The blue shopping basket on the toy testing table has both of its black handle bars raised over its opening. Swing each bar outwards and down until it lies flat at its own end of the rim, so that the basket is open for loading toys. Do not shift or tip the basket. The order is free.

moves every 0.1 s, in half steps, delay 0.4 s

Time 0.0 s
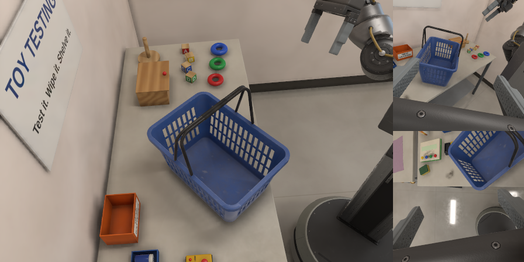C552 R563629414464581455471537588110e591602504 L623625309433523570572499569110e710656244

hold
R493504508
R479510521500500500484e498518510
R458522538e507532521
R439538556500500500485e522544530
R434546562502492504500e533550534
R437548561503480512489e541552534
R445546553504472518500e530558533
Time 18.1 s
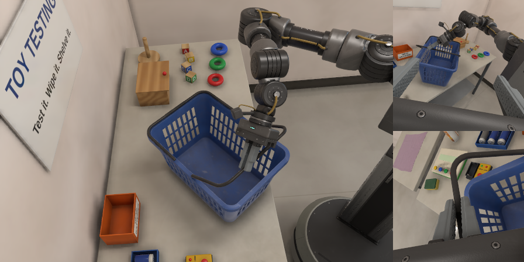C552 R517693364466565432437538568010e531653472 L623625309433523570572499569110e710656244

R504536498
R503524501
R501512502
hold
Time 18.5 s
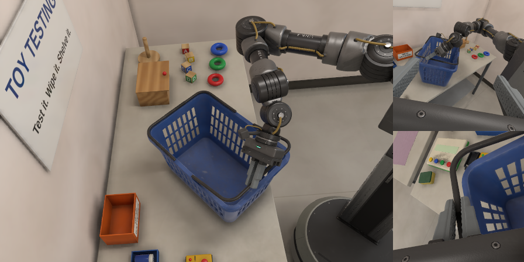C552 R521708359467566433437537568010e529657467 L623625309433523570572499569110e710656244

hold
R501500502500500500526
hold
hold
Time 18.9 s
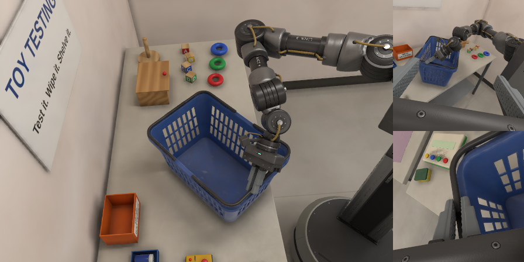C552 R522714359467566433437537568010e529660467 L623625309433523570572499569110e710656244

R498498501
R500498500
hold
R501498502
R503486507
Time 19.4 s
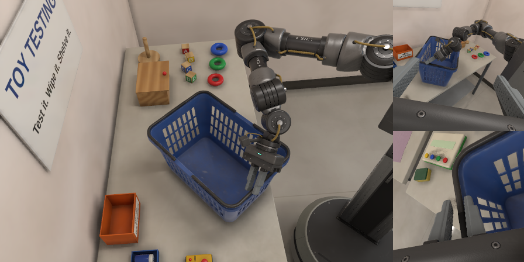C552 R522714359467567433437537568025e529660467 L623625309433523570572499569110e710656244

R503470516500500500505
R496442521
R485418520500500500539
R472402510
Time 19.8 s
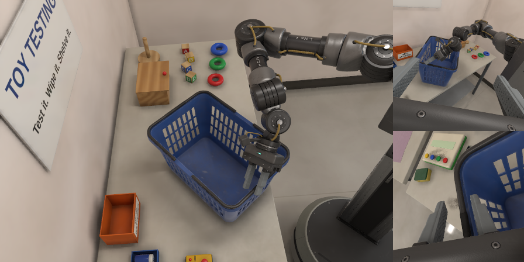C552 R522713359467567433437537568036e529660467 L623625309433523570572499569110e710656244

R461402502502500499540
R459408496501500497540
R465420496499500498540
R475442498500500500540
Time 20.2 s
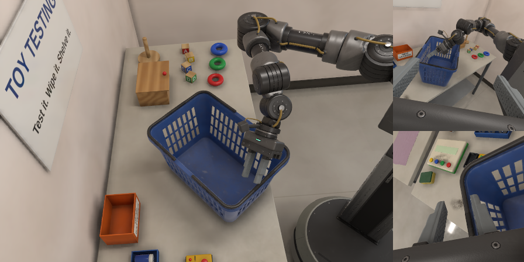C552 R520700363467566433436537568036e530655470 L623625309433523570572499569110e710656244

R487460499501500502540
R494480501500500500540
R498494501500500500533
hold
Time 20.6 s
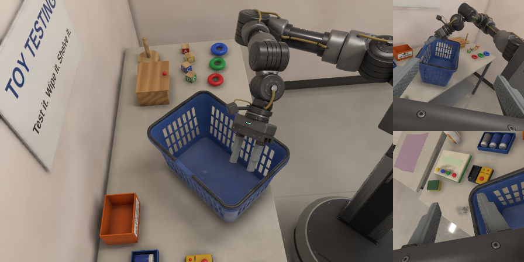C552 R513682363468567433437538568061e530650469 L623625309433523570572499569110e710656244

hold
hold
hold
hold
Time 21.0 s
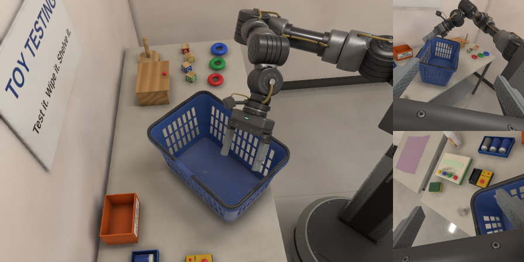C552 R511678363468567433436537568110e529648467 L623625309433523570572499569110e710656244

hold
hold
hold
hold
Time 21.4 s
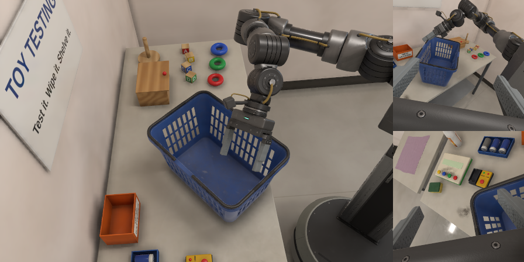C552 R511679363467567433436537568110e529648467 L623625309433523570572499569110e710656244

hold
hold
hold
hold
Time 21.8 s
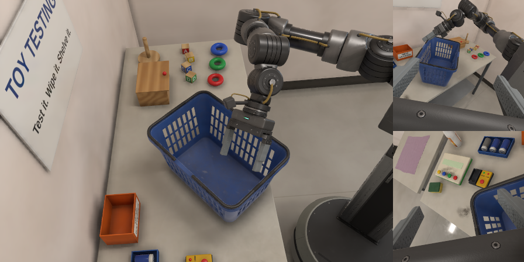C552 R511679363467567433436537568110e529648467 L623625309433523570572499569110e710656244

done
